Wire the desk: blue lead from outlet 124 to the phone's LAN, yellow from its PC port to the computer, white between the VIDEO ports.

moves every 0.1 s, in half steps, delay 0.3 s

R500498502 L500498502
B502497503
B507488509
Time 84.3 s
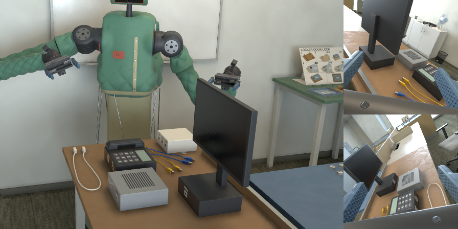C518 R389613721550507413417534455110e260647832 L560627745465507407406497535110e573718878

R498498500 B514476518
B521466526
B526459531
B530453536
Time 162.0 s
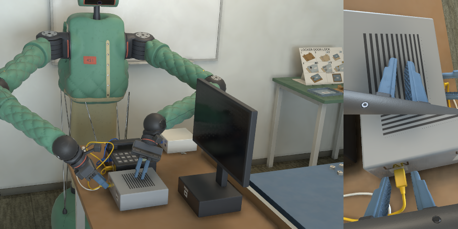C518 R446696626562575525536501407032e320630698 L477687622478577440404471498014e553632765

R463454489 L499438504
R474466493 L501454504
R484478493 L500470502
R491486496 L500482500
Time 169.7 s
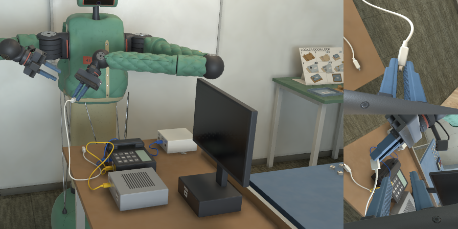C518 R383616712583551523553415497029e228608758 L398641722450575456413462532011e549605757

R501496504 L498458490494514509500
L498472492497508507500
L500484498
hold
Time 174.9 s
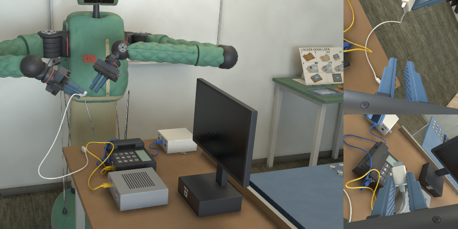C518 R415626678582553522558426465019e259611723 L422630705453574451412465531014e565597774

R543520409521516512500e588500451 L554542436498480490500
R541526412521518514500e589498455 L556544433498478488500
R539532412519518514500e593498456 L553548432498478488500
R537540411520518516500 L555550429496478489500
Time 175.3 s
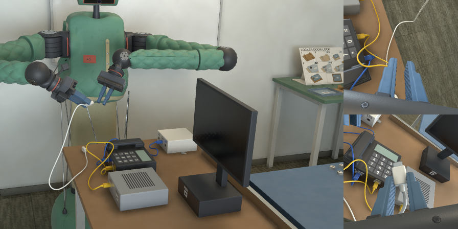C518 R425630656579557523559439447019e275610712 L432640690468577445405473517014e565599773

R534548415520518516500 L555548431496478489500
R532554418522520516500 L555550431496478489500e476524474
R527562423520520516500e604514470 L554550436496478489500e476520474
R524568428518518517500e609516473 L552548436496478489500e477528476
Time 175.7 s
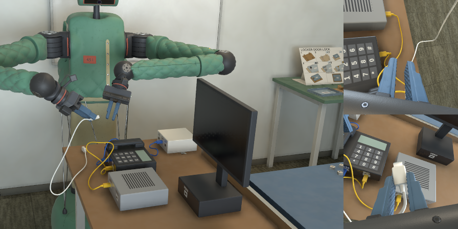C518 R433638636576561523557456431019e293609703 L444651675484578440402481502014e563603770

R521574432518518517500e614520476 L549548439494480491500e472528473
R516586438518518517500 L546552446494480491500
R512586440516518517500 L546546448494480491500
R509586447513516516500 L541542453494484491500
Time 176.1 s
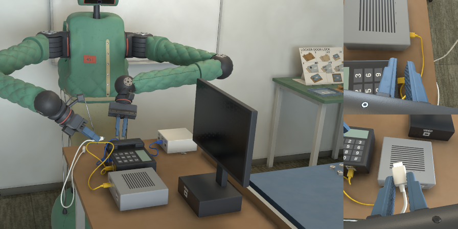C518 R440651618571566524551475418019e312610697 L456662659501577436402489486014e559607766

R506578458511514514500 L535536460494486491500
R502568469509512512500 L526528470496488493500
R498546482506508509500 L515516483497492496500e478512480
R498530492503504505500 L509510492498494498500e483510485
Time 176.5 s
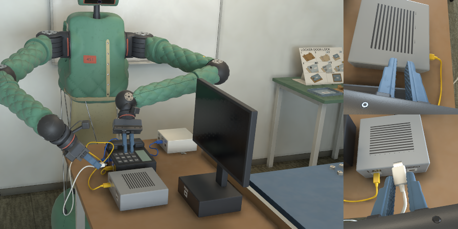C518 R443670604566571525542492410019e332616694 L466674647514574434404494473014e555612762

R500512498 L505502497
hold
hold
hold
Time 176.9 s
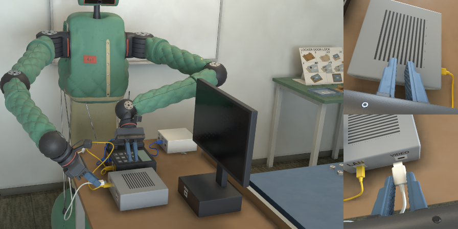C518 R443682599563574525537500407019e344620694 L470679641521572434406497466014e552614760

hold
hold
L496496501
R497496505
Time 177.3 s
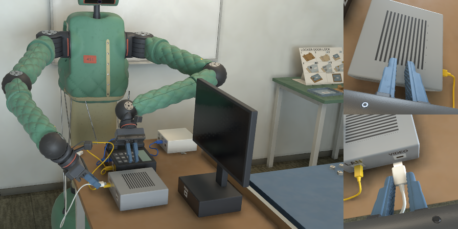C518 R443683598563574525536500407019e345621694 L471679641522572434406497466014e552615760

hold
hold
hold
hold
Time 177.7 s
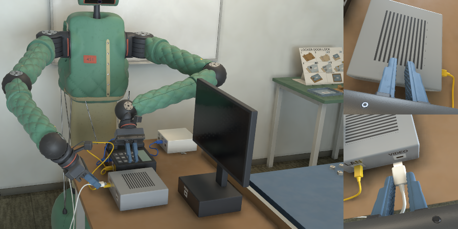C518 R443683598563574525536500407019e345621694 L470679641522572434406497466014e552615760

hold
hold
hold
R503508505 L498504502
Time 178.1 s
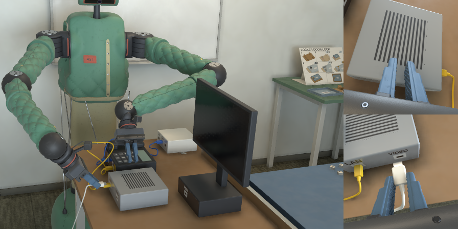C518 R443683598563574525536500407019e344621694 L470679641522572434406497466014e552615760

R508524509500502500500 L498512502
R515540511 L500522502
R519548512 L500526502
R519546512 L500528502
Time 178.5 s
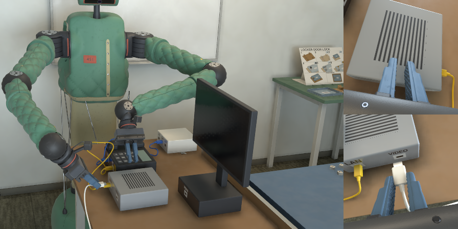C518 R443684598563574525536500407019e345621695 L470679641522572434406497466014e552615760

R515534511 L500526502
R511520512 L498518502
R504508509 L496510503
R499500506 L498510502
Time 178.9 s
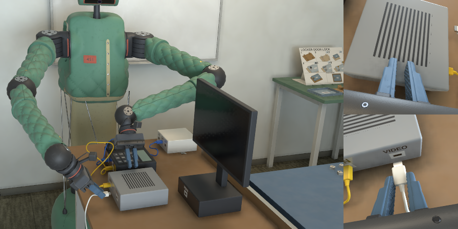C518 R447694600563574524536500407019e350627696 L470685641522572434406497466014e551619760

R499498504
hold
hold
hold
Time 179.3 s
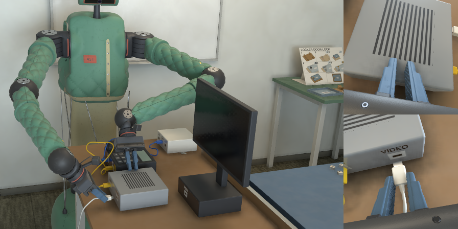C518 R449697601563574524536500407019e351629696 L470687641522571434406497466014e551620760

hold
hold
hold
hold
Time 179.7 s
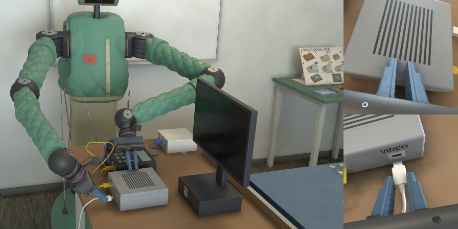C518 R449698601563574524536500407019e352629696 L470687641522571433406497466014e551620760

hold
hold
hold
hold
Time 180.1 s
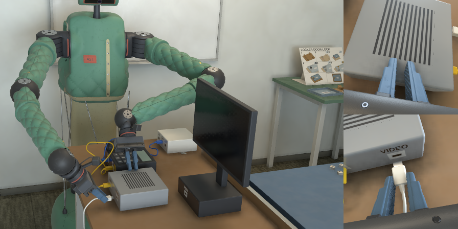C518 R449698601563574524536500407019e352629696 L470687641522571433406497466014e551620760

hold
hold
hold
hold
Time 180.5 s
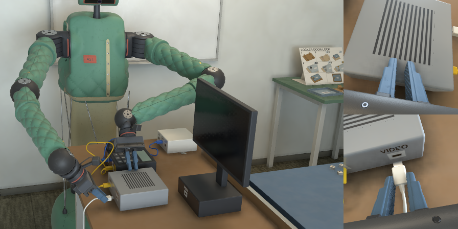C518 R449698601563574524536500407019e352629696 L470687641522571433406497466014e551620760

hold
hold
hold
hold
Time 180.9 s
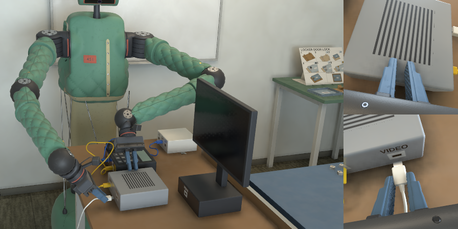C518 R449698601563574524536500407019e352629696 L470687641522571433406497466014e551620760

hold
hold
hold
hold
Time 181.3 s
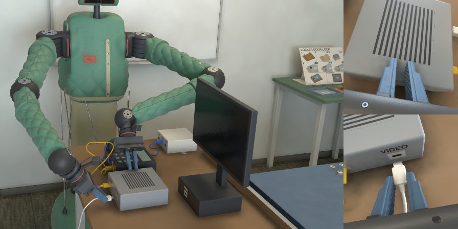C518 R449698601563574524536500407019e352629696 L470687641522571433406497466014e551620760

hold
hold
hold
hold
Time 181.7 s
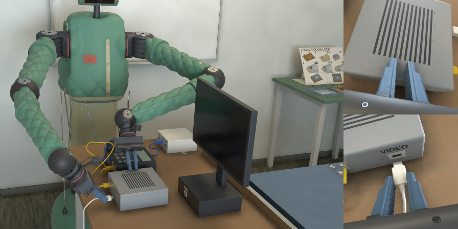C518 R449698601563574524536500407019e352629696 L470687641522571433406497466014e551620760

hold
hold
hold
hold
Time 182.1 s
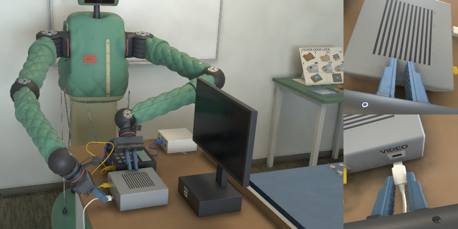C518 R449698601563574524536500407019e352629696 L470687641522571433406497466014e551620760

hold
hold
hold
hold
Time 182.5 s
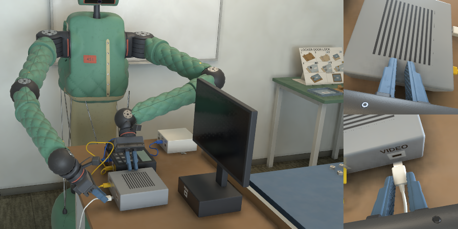C518 R449698601563574524536500407019e352629696 L470687641522571433406497466014e551620760

hold
hold
hold
hold
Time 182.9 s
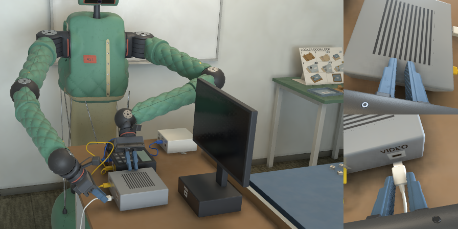C518 R449698601563574524536500407019e352629696 L470687641522571433406497466014e551620760

hold
hold
hold
hold
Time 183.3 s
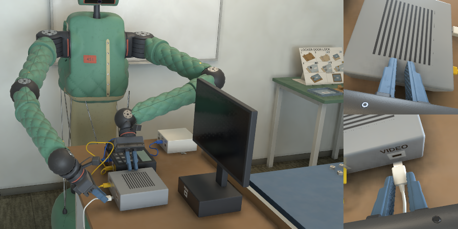C518 R449698601563574524536500407019e352629696 L470687641522571433406497466014e551620760

hold
hold
hold
hold
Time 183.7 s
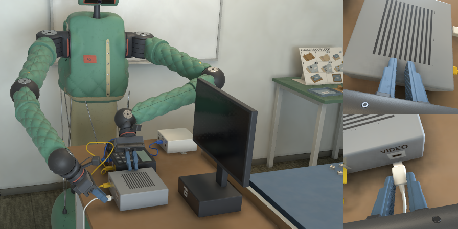C518 R449698601563574524536500407019e352629696 L470687641522571433406497466014e551620760

hold
hold
hold
hold
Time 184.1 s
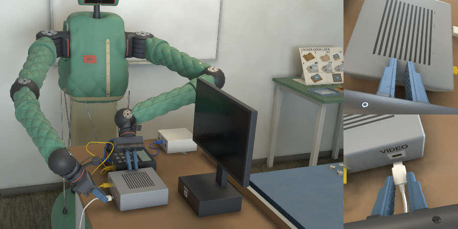C518 R449698601563574524536500407019e352629696 L470687641522571433406497466014e551620760

hold
hold
hold
hold
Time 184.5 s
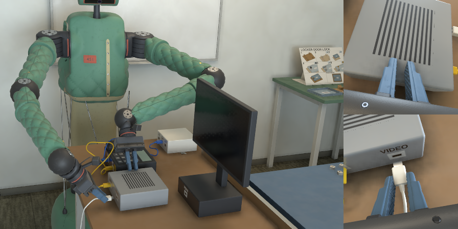C518 R449698601563574524536500407019e352629696 L470687641522571433406497466014e551620760

hold
hold
hold
hold
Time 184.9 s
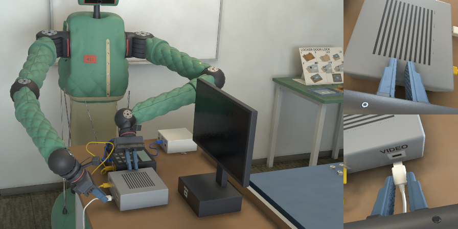C518 R449698601563574524536500407019e352629696 L470687641522571433406497466014e551620760

hold
hold
hold
hold
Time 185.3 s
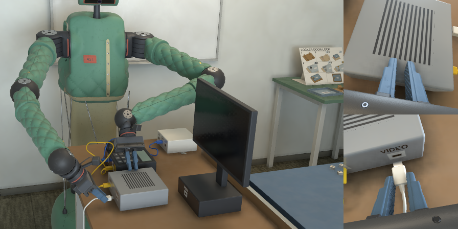C518 R449698601563574524536500407019e352629696 L470687641522571433406497466014e551620760

hold
hold
hold
hold
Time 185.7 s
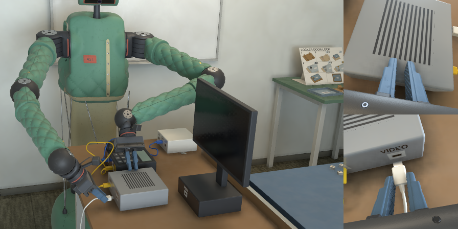C518 R449698601563574524536500407019e352629696 L470687641522571433406497466014e551620760

hold
hold
hold
hold
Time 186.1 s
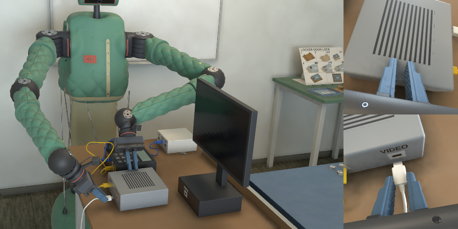C518 R449698601563574524536500407019e352629696 L470687641522571433406497466014e551620760

hold
hold
hold
hold
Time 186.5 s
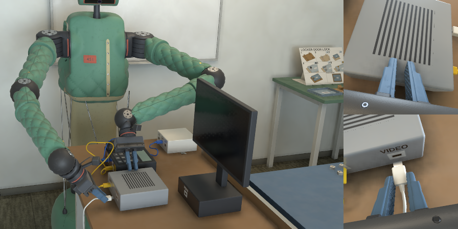C518 R449698601563574524536500407019e352629696 L470687641522571433406497466014e551620760

hold
hold
hold
R498474502 L498508502502500502513
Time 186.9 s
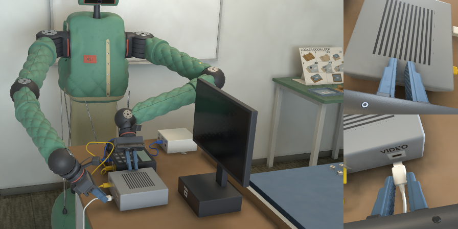C518 R449698601563574524536500407019e352629696 L470687641522571433406497466014e551620760

R500450500 L499504504
R502416498498502498500 L498492509504498501500e490496490
R504394497496504499500 L501476516506496501500e494488493
R504374497494504499500 L499452527506496501500e499478496
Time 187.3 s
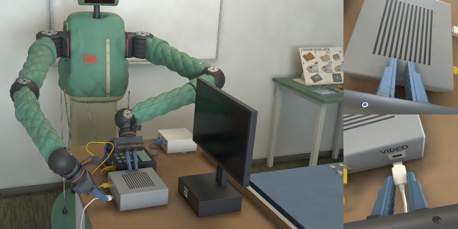C518 R449696601563574524536500407019e351628696 L470687641522571434406497466014e551620760

R504374499494504499500 L500438539508496500500
R505374497492506500500e514442497 L499432553510494500500
R507378494490508500500e518442496 L500434567513492501500
R511378494489510498500e514448499 L499436582515492501500
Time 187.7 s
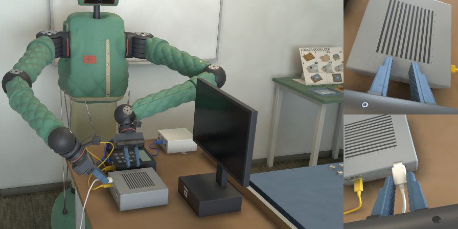C518 R450675599564574521534497406019e344617694 L470683644523574437407498464027e552616760

R511380494487512499500e514450499 L500438598515492501500
R509384496487512499500e515448501 L499448613514490499500
R514388497487510499500e521454504 L497456615514490499500
R514392497485510499500e523456503 L498464619516490499500
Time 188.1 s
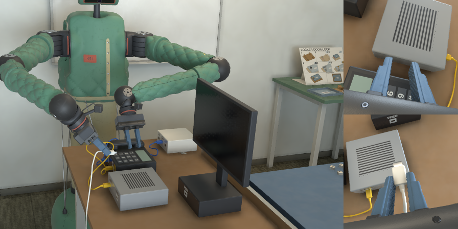C518 R452649598565575512528490404019e338601693 L470669658526579444409501459027e556607764

R516394497485512499500 L499470623516490501500
R518394496485512499500e527482503 L497478625515492501500e522494526
R520392496485512499500e534454507 L497482625514492499500e518492527
R522392497485512499500 L497488623514490499500
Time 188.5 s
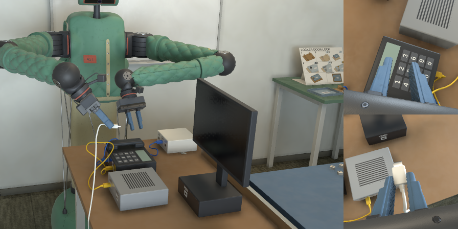C518 R455625596566575499520481404019e335587694 L470659683530584454412506453027e563602771

R524380499481514498500 L496492619514490499500
R529380502481514498500 L496492609514492499500e511496516
R529382502484514499500 L497496593514492499500e509462512
R532380506484514499500 L497498576512492500500e502460508
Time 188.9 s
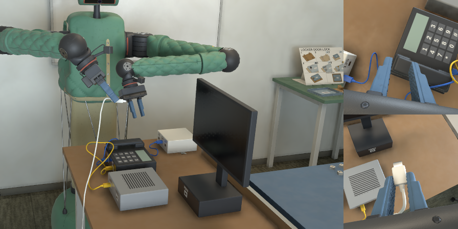C518 R459601595566574484511470405019e336574697 L470655710532588465415510449027e568600777

R535382511483514497500 L496498558508494498500e505486505
R536380515483514497500 L496498540506496499500e498492500
R537382519484512499500 L497498523e496486499
R536386525485512499500 L498498511e498490500
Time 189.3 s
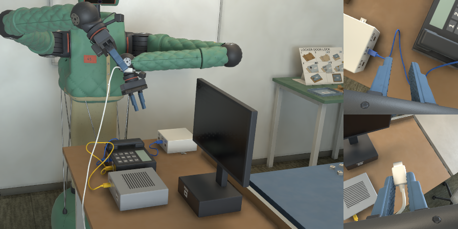C518 R467576595564570468501458409019e342559701 L470655730534590474418515445027e571594781

R537384531487510499500
R536392537487510499500 L496498503502500500500
R540390545487508499500
R537394552492508500500
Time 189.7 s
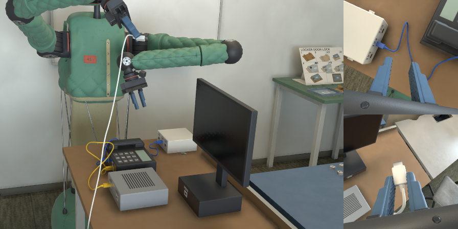C518 R476551598561565454492448415019e350544707 L470655735535591477419517444027e571590782

R536400556494506499500e566460533
R538400564493504497500
R537406568
R538412576499500496500
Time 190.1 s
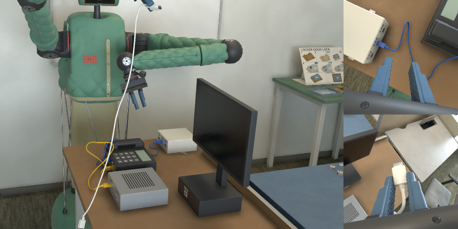C518 R485528607558561446487441420019e359532714 L470655736535591478419518444027e571590781

R539420580501500494500
R539426590501500494500
R540438596503498493500
R541452602503498493500
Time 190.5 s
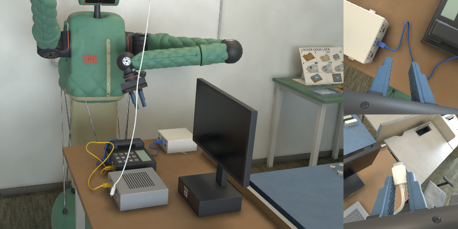C518 R494508621558558443484439422019e366521723 L470655736535591478419518444027e570590781

R543470608502498491500
R544492613504496489500e502480520
R539512610506496489500
R537526609505496487500
